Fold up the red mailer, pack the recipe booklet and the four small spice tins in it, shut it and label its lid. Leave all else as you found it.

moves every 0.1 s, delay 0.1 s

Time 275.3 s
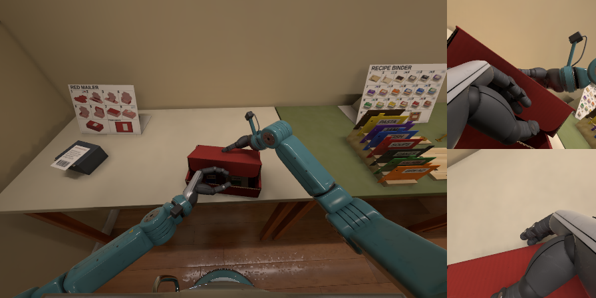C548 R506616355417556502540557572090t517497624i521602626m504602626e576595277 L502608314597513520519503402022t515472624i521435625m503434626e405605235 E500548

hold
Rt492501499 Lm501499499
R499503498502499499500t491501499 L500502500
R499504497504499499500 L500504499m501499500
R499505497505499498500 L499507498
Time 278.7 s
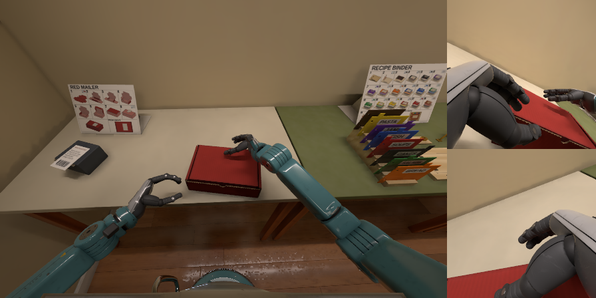C548 R508614358420555524537513592071t515507625i521592626m504592625e583598269 L458611309593524528523521405035t515478624i522428625m504428625e391592208 E500548

R505489504505484492500t500510500i500489500m500488501 L444502506514495514500
R505490503504483492500t500512500i500488500m500488500 L444501506514494514500
R505490503504482492500t500510500i500489500m500488500 L445500507513494514500
R505490503505482492500t500509500i500488500m500488500 L447499506513495514500e507506498
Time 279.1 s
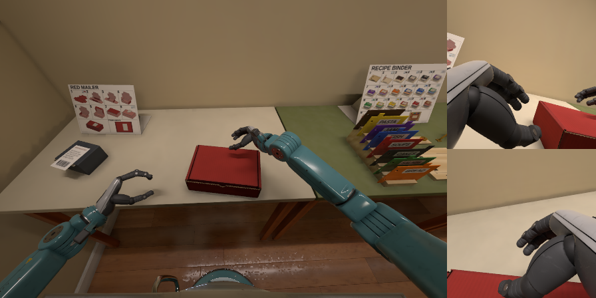C548 R510609359423563510515504599046t515517624i521580625m504577625e591589276 L433613312584535541524544413036t515479624i522427625m504428625e393592203 E500548

R505490503505483492500t500509500i500488500m500495500 L449498506513495514500
R506491503504483492500t500504500i500494500m500495500 L452497505513495514500
R505491502504483493500t500503500i500495500m500497500 L455496505513495514500
R506491501505483493500t500502499i500497499m500498499 L457496505513495515500
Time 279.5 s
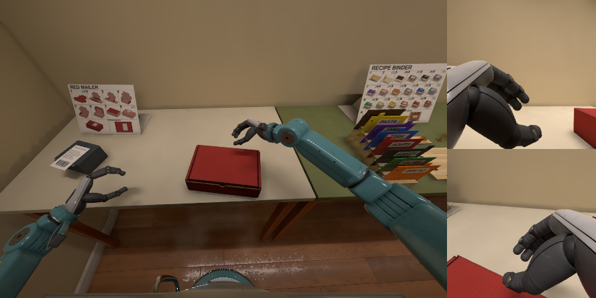C548 R513605360430571496490496599027t515526624i521568626m504568625e595579282 L412612315573543554518564425036t515479624i522427625m504428625e395594205 E500548

R506491500507483493500t501513496i500490497m500496498 L457495505512494515500
R507492500510485495500t500502500i500498500m500499500 L457494504512495515500
R508492499513487497500t501509498i500494499m500496499 L456494504512495515500
R509492498515487498500t502515495i500491497m500494498 L456494505512495515500e498504520
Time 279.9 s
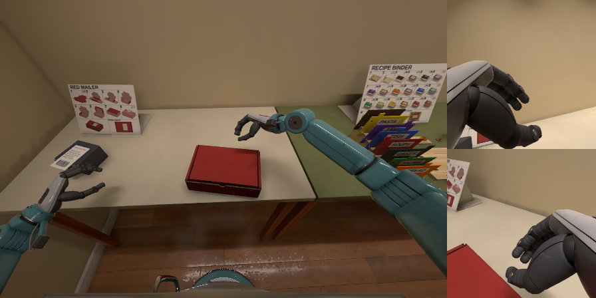C548 R516602360438578490467486594016t515532623i521562624m504564625e597576284 L393610317558546567507579439036t515479624i522427625m504428625e394595210 E500548

R510493497515487499500t500496501i500503501m500501501 L457494505513495515500
R510494497515487499500t499490503m500504502 L457494504513495514500
R510494497515487499500 L459495504511495513500
R511494497515487498500 L474496503507497509500
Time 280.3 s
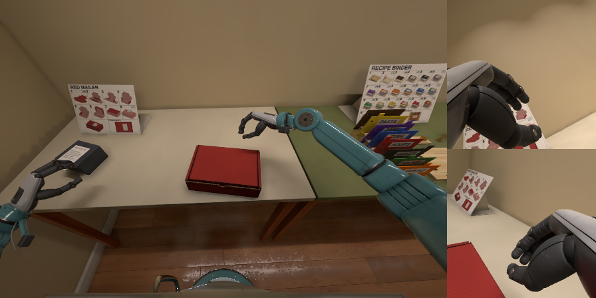C548 R520599359441581496450468581018t515531624i521563625m504564625e599577281 L374607319543543579493589455036t515479624i522427625m504428625e392596220 E500548

R511494497515487498500
R511494497515487499500 L499500500
R510495497514488499500
R506496498509493499500
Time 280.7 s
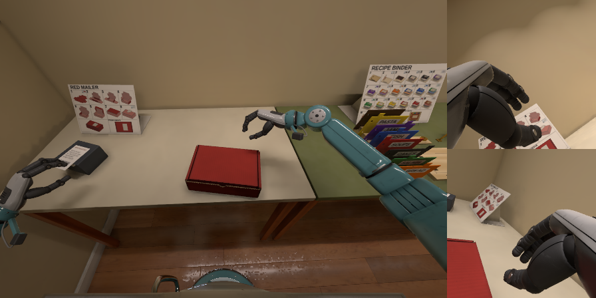C548 R525597358443582503436453561022t515528624i521565625m504565625e600578280 L369606320540542581489590458036t515479624i522427625m504428625e391595222 E500548

hold
hold
hold
B499504500
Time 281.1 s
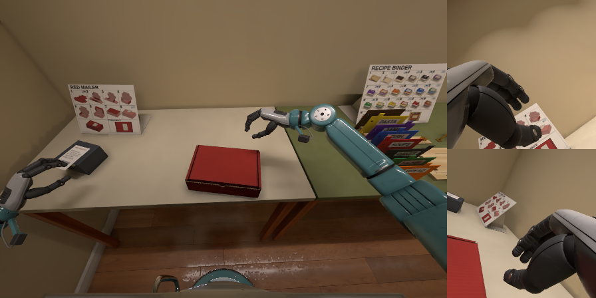C548 R526596358443582505434450556022t515528624i521565625m504565625e600578280 L369606320540543581489590458036t515479624i522427625m504428625e391595222 E500548

B498515499
B496530497
B493543496
B492551495
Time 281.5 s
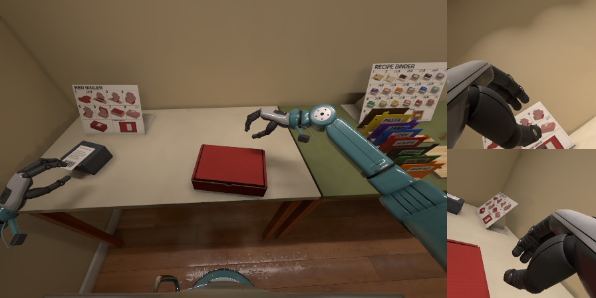C548 R526596358443582505434450556022t515528624i521565625m504565625e599578279 L369606320540543581489590458036t515479624i522427625m504428625e391595221 E500548

B492553495
B493549495
B494539496
B496525498
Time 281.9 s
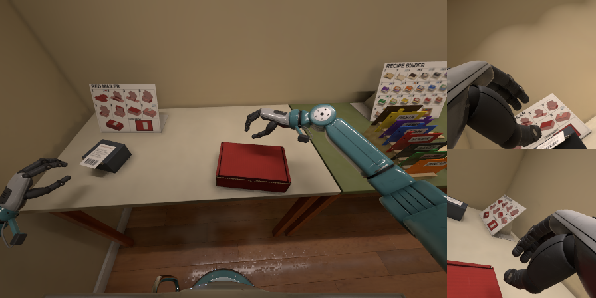C548 R526596358443582505434451556022t515528624i521565625m504565625e601578280 L369607320540542581489590458036t515479624i522427625m504428625e392595222 E500548

B498510499
hold
hold
hold
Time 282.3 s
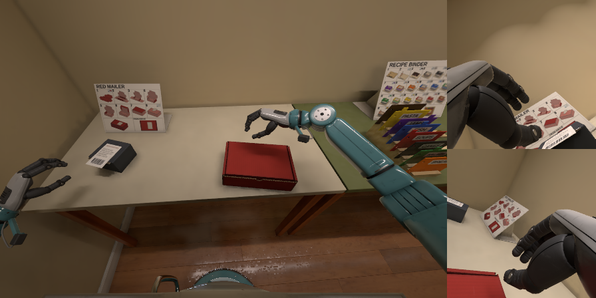C548 R526596358443582505434450556022t515528624i521565625m504565625e599578280 L369606320540543581489590458036t515479624i522427625m504428625e391595222 E500548

R499500500
hold
hold
L503512508
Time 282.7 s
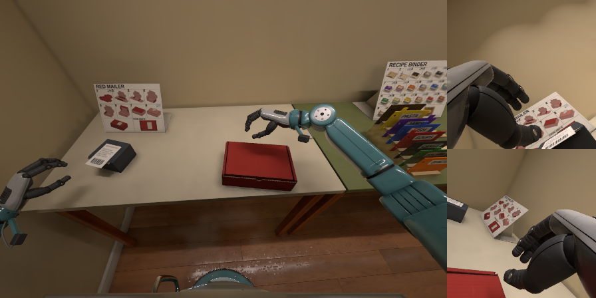C548 R526596358443582505434450556022t515528624i521565625m504565625e600578280 L369606320540543581489590458036t515479624i522427625m504428625e391595222 E500548

L505524516
L507530520
L507527519
L505517511
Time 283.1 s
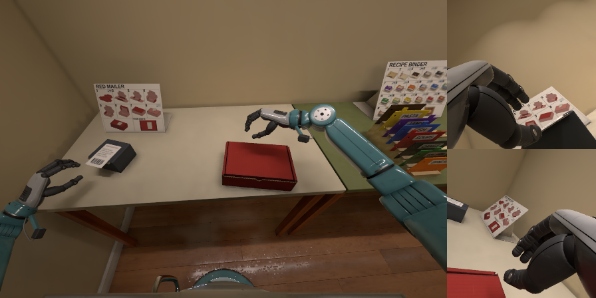C548 R526596358443582505434450556022t515528624i521565625m504565625e600578280 L372617327540542581489590459036t515479624i522427625m504428625e393597232 E500548

L501507504
L500501500
hold
hold
